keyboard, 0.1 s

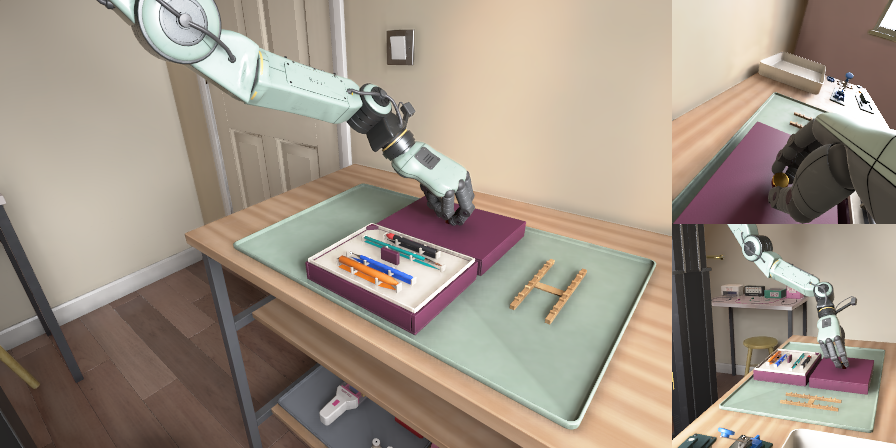R 202 360 745, 23 94 25, 72 0 -69, 15, tips 20 38 148, 31 72 150, 8 71 149, -13 50 71. Camera 422, -3 45 89, 100 7 0

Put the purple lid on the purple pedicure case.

> r5 x14
